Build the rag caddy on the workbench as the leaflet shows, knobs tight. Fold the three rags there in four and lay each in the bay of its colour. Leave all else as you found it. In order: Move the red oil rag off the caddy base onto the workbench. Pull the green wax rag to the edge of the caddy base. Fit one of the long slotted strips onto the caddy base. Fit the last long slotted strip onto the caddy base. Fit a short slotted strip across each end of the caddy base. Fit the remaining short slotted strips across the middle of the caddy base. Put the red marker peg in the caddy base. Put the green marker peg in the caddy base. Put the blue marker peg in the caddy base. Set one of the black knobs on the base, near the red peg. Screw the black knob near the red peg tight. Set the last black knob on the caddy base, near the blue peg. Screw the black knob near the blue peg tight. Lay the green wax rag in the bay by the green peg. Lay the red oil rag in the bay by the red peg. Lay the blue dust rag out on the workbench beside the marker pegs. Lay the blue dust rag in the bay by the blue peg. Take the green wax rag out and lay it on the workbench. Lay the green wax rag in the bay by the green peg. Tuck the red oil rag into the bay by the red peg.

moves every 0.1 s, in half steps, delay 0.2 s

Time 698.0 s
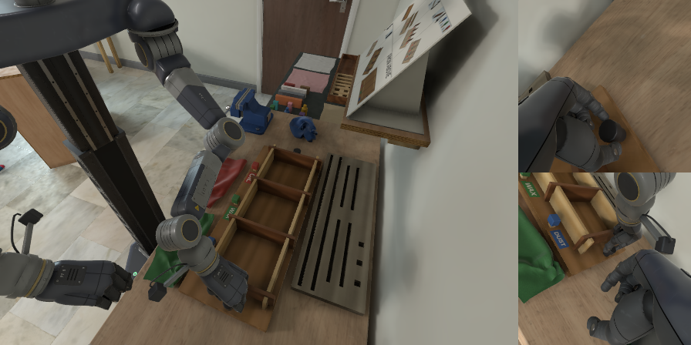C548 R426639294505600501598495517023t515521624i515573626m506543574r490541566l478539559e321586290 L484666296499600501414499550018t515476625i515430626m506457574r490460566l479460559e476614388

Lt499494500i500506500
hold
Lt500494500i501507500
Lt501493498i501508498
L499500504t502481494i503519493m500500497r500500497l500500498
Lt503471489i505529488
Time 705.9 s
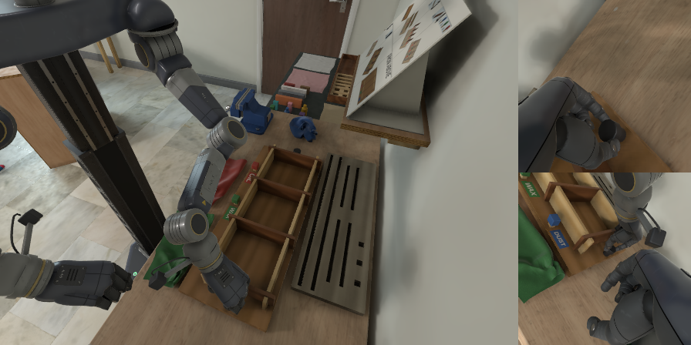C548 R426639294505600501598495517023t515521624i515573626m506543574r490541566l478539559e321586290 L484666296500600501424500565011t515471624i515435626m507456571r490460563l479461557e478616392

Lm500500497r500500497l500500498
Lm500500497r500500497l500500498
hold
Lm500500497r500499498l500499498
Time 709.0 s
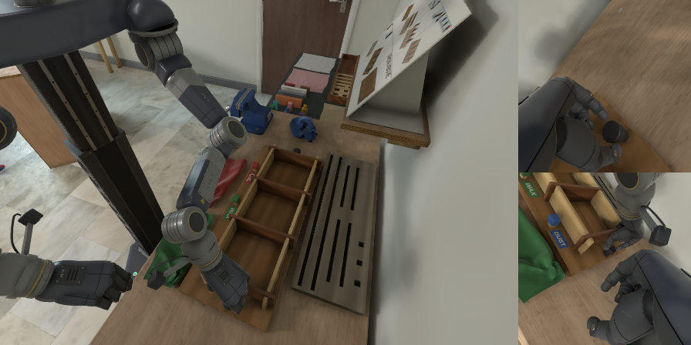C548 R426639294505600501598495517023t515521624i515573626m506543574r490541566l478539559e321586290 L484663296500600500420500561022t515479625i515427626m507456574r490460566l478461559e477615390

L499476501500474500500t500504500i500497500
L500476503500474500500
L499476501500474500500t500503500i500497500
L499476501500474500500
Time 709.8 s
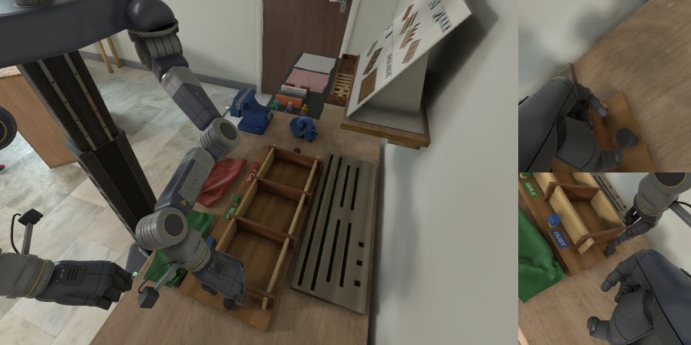C548 R426639294505600501598495517023t515521624i515573626m506543574r490541566l478539559e321586290 L484653296500600500405500530030t515484625i515422626m507456574r490460566l478461560e473610381

hold
hold
Lt500501500i500498500m500500501
Lt500507501i502491501m499500512
Lt500516501i505483501m498486535
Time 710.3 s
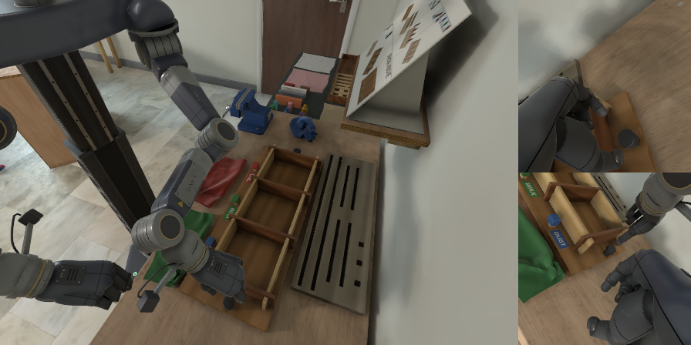C548 R426639294505600501598495517023t515521624i515573626m506543574r490541566l478539559e321586290 L484652296500600500403500525031t515485625i515421626m507456574r490460566l478461560e472609380

Lt501522499i507478499m499463545
Lt501519497i506486498m501443534
Li504491498m502454514
Lm501474502
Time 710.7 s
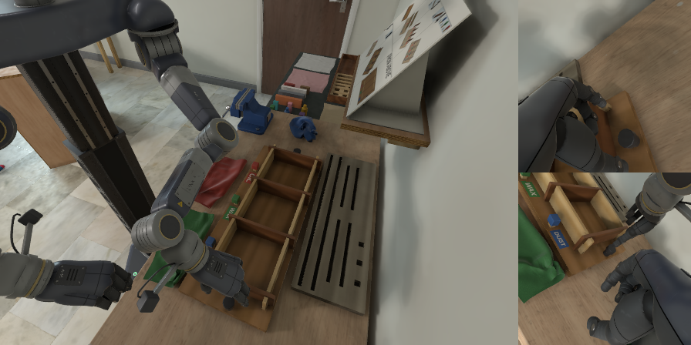C548 R426639294505600501598495517023t515521624i515573626m506543574r490541566l478539559e321586290 L484652296500600500403500525074t515505625i521400626m505431619r490460566l478461560e472609380

Lm500491499
hold
hold
Lt500498501i500502501m500502500
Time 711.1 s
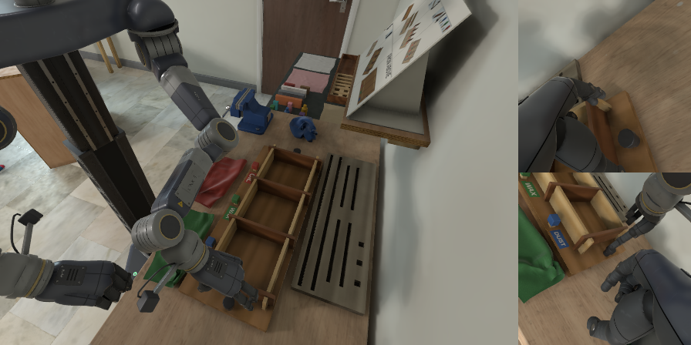C548 R426639294505600501598495517023t515521624i515573626m506543574r490541566l478539559e321586290 L484652296500600500403500525096t515512623i524394624m506395626r490460566l478461560e472609380

Lt500495502i500505501m500504500
L499500504499498499500i500504501m500505500
Lt500494502i500499500m500501501
L500500503500498500500t500490502i500498500m500502501r500500498l501500499
L500500503t500497500i500502499m500504500r500500501l501500500
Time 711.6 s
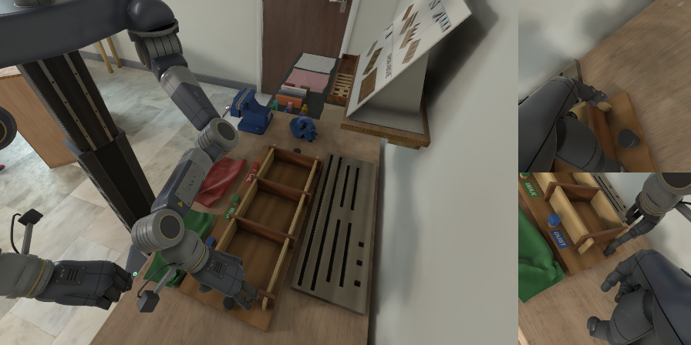C548 R426639294505600501598495517023t515521624i515573626m506543574r490541566l478539559e321586290 L484652296501600500403501525092t515508624i523402627m506398625r490460566l478461560e472610380

L500502503500498500500i500508499m500509499r500500501
L499502504500496500500t500497499i500509499m500510499r500500501
Lt500493500i500503500m500505500
L500502503500498500500i500505500m500505500
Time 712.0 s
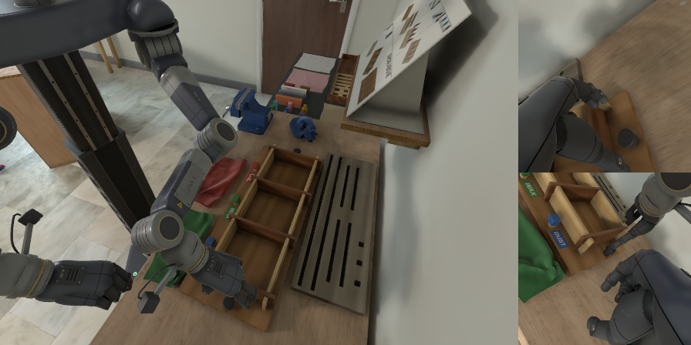C548 R426639294505600501598495517023t515521624i515573626m506543574r490541566l478539559e321586290 L484652296500600500403500523082t516503625i523407626m506405625r490460566l479461559e472609379

L500504503500498500500t499494499m500505500
L499504501500498500500t499492499i500507500m500505500
L500506503500496500500t500492499m500505500
L500508503i500505500m500505500
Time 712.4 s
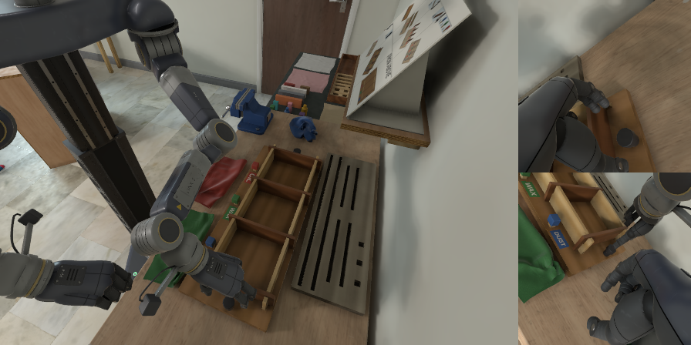C548 R426639294505600501598495517023t515521624i515573626m506543574r490541566l478539559e321586290 L484653296500600500402500521066t515494625i523413625m506412625r490460566l479461559e471609379

L499516504500496500500t500496500i500504500m500505500
L499526504499496499500t500496500i501505500m500505500
L500530503497496500500i501505500m500505500e496502499
L500530503i500502500m500502500
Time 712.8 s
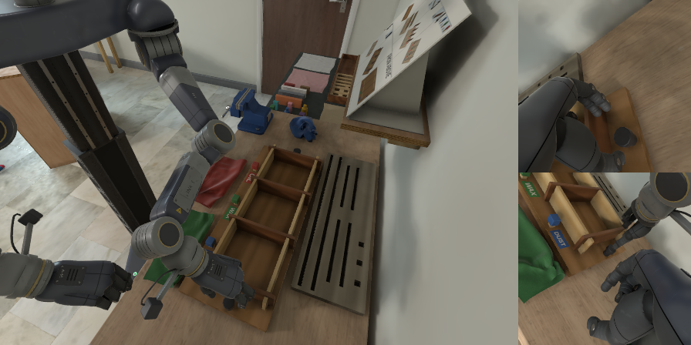C548 R426639294505600501598495517023t515521624i515573626m506543574r490541566l478539559e321586290 L484656296500600501402500518053t515487624i523419626m506418625r490460566l479461559e470611379

L500530503t500493499i499504499m500504499r500500498l500500498
L499532504t500499500i500502500m500501500r500500499l499500500
L499524504500500500500t500495500i500504500m500504500r500500499l500500499
L500514503t500502500i500499500m500500501r500500501l500500501
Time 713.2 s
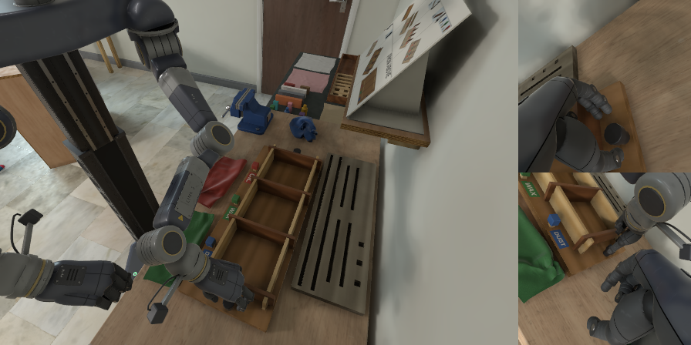C548 R426639294505600501598495517023t515521624i515573626m506543574r490541566l478539559e321586290 L484664296500600500401500517042t515481624i523424625m506423625r490460565l479461559e469612379

L500506503t500502500
hold
hold
hold
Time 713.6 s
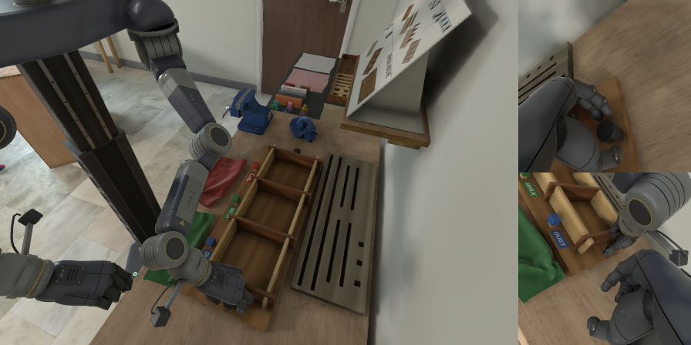C548 R426639294505600501598495517023t515521624i515573626m506543574r490541566l478539559e321586290 L484667296500600500401500517043t515482624i523424625m506424626r490460566l478461559e468612379

Lt500495500i500504500m500506499
hold
Li500504500m500505499
Lt500497500i500504500m500502500
Lt500497500i500501500
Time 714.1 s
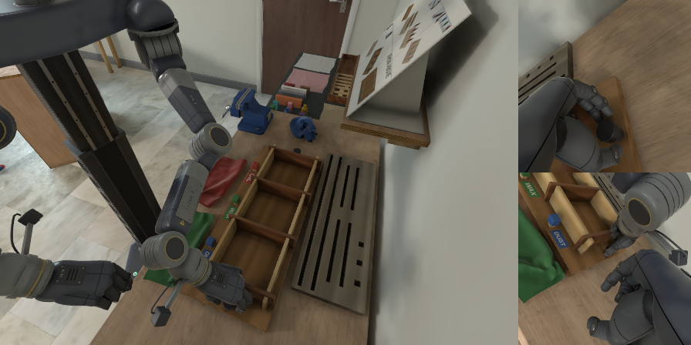C548 R426639294505600501598495517023t515521624i515573626m506543574r490541566l478539559e321586290 L484667296500600500401500517034t515478624i523428625m506429625r490460566l478461559e468612379

Lt501486497i500506499m500506498r500500498l501499498
Lt500499500i500501500m500501500r500500501l501500500
Lt500491498i500506499m500505499r500500499l500500499
Lr500500497l500500497
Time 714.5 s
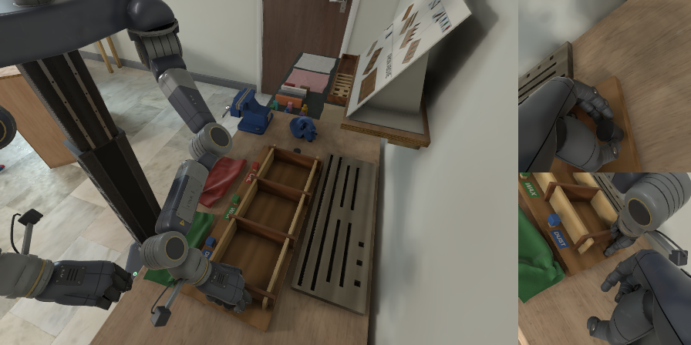C548 R426639294505600501598495517023t515521624i515573626m506543574r490541566l478539559e321586290 L484667296500600500401500517025t516472623i523432625m506433624r490460565l479461558e468612379

Lt502480494i499509498m500509497r500500497l501500497
Lt503471489i498512496m500513495r500500497l501499498
Lr500500497l501499498
Lt503469488i498514496m500515494l500500498
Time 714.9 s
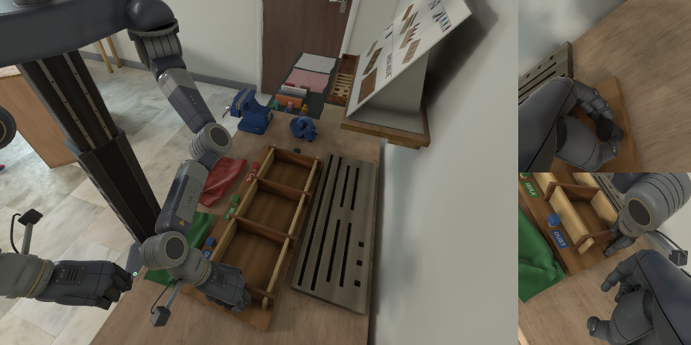C548 R426639294505600501598495517023t515521624i515573626m506543574r490541566l478539559e321586290 L483667296500600500401500517021t516471623i523435624m506434624r490460562l479461556e468612379

Lm499516494r500500497l500500498
Lt503469487l500500498
Li498514495r500499497l500499498
L500500503500504500500
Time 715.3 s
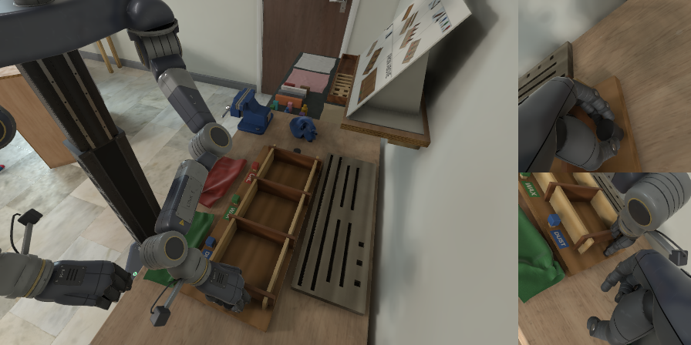C548 R426639294505600501598495517023t515521624i515573626m506543574r490541566l478539559e321586290 L483667296500600500401500517020t516471624i523436625m505435624r490460559l479460553e468612379

L500500503500508500500
L502500504500508500500r500499499l500499499
L500500503500508500500
L500500503500510500500
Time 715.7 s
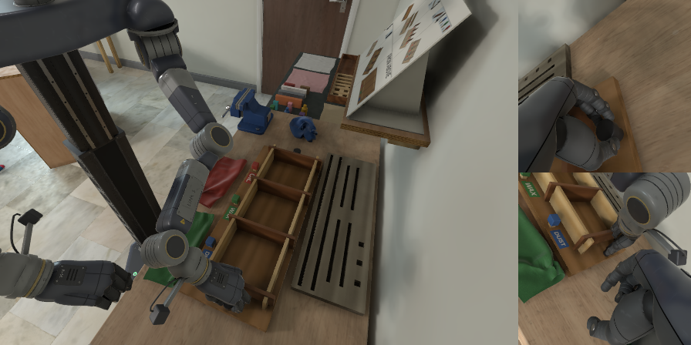C548 R426639294505600501598495517023t515521624i515573626m506543574r490541566l478539559e321586290 L484667296500600500402500521020t516471624i523436625m505435624r490459557l478459552e469613380

L500500503500510500500t501469487r499499499
L500500503500510500500
L500500503500510500500
L500500503500508500500
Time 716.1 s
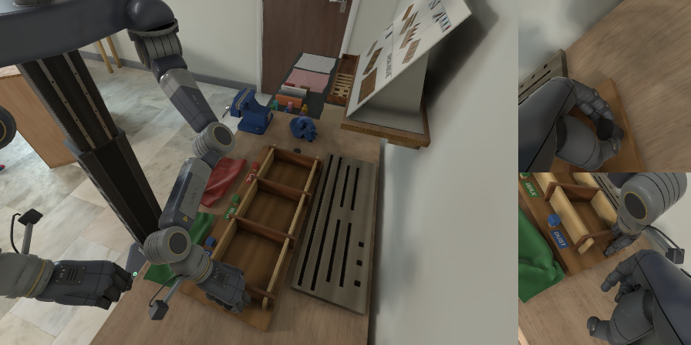C548 R426639294505600501598495517023t515521624i515573626m506543574r490541566l478539559e321586290 L484667296500600500404500528020t518471624i523435625m505436624r490458556l478458551e470614382

L500500503500508500500
L500500503500510500500
L500500503499510499500t498469487m501513494r500499500
L500500503499510499500
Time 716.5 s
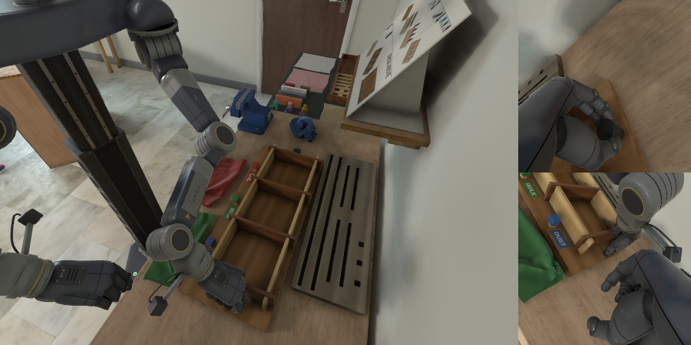C548 R426639294505600501598495517023t515521624i515573626m506543574r490541566l478539559e321586290 L484667296500600500406500534020t519471624i523435625m505436624r490458556l478458551e471615384

L501500501500510500500
L500500500500510500500t496469487
L499498501500510500500
L500500503500508500500
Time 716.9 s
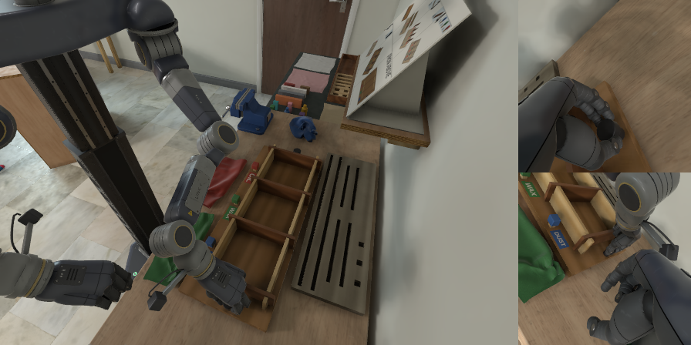C548 R426639295505600501598495517023t515521624i515573626m506543574r490541566l478539559e321586290 L484667296500600500408500540020t520471624i523435625m505436624r490457556l478458551e472615385

L501500501500506500500t494469486
L499498501500506500500
Lt493469487
L501500501497504500500
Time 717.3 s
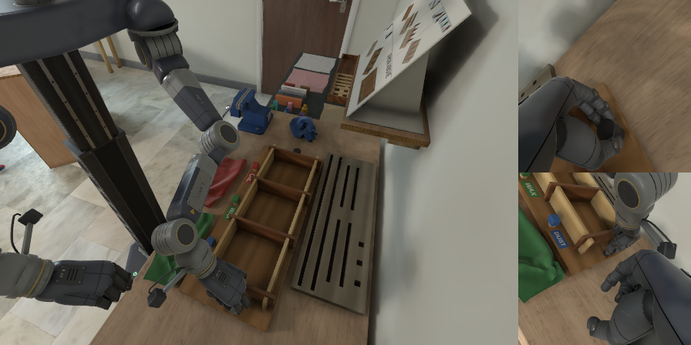C548 R426639294505600501598495517023t515521624i515573626m506543574r490541566l478539559e321586290 L484667296500600501410500544020t520470623i523435625m505436624r490457556l478458551e473616386

L501500501497506500500t492470487
L501498501500506500500
hold
L500500500500504500500t491470487
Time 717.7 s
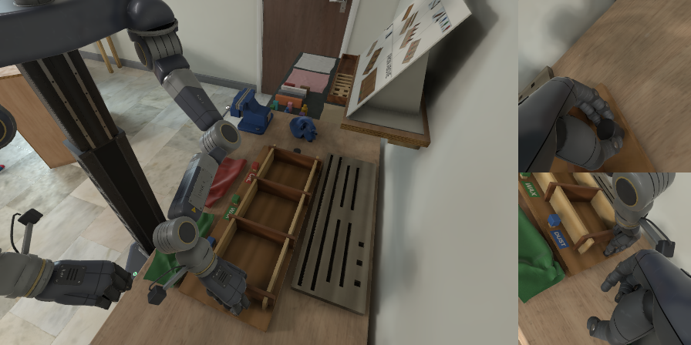C548 R426639295505600501598495517023t515521624i515573626m506543574r490541566l478539559e321586290 L484667296500600500411500546020t520470624i523435625m505436624r490457556l478458551e474616387

L500500500499506499500
Lt490470487
L501498501500506500500
L501498501500508500500
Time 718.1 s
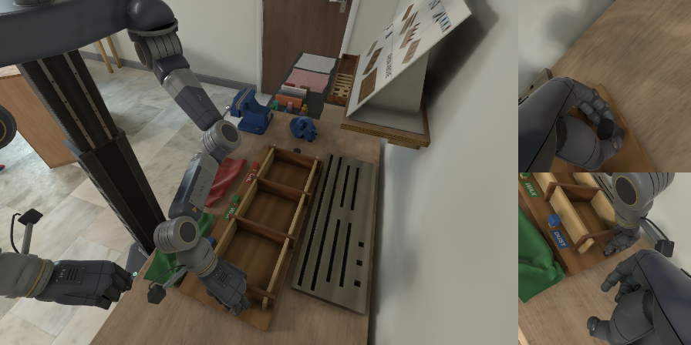C548 R426639295505600501598495517023t515521624i515573626m506543574r490541566l478539559e321586290 L484667296500600500412500548020t519470624i523435625m505436624r490457556l478458551e474616387

L501500501500510500500t489470486
L501500501500512500500
L501498501499512499500
L501498501499512499500
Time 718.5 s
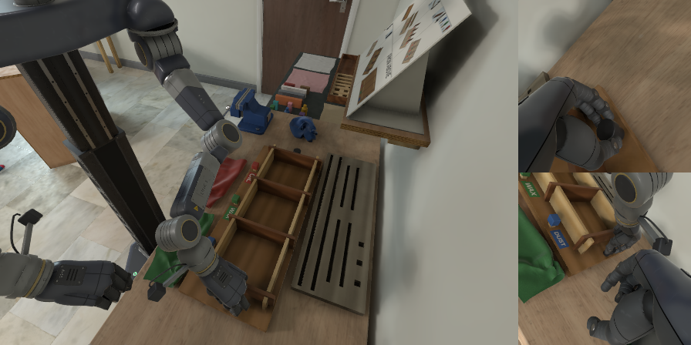C548 R426639294505600501598495517023t515521624i515573626m506543574r490541566l478539559e321586290 L484667296500600500415500553020t519470623i523435625m505436624r490457556l478458551e474616388

L501500501500510500500e510496506
L500498503500500500500e499500499
Le494502498
hold
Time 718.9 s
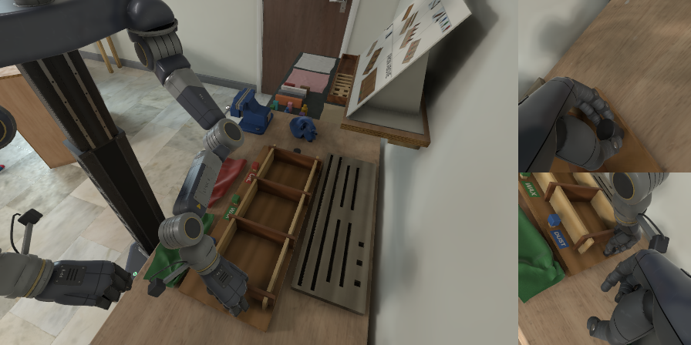C548 R426639294505600501598495517023t515521624i515573626m506543574r490541566l478539559e321586290 L483667296500600500417500555019t519470623i523435625m505436624r490457556l478458551e475617389

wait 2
Lt489474489i499512496m501512495
Lt494489497i500505499m501505499
Lt500501500i500499500m500499500
Lt500502500i500498500m500498500
Lt499502500i500497500m500497500
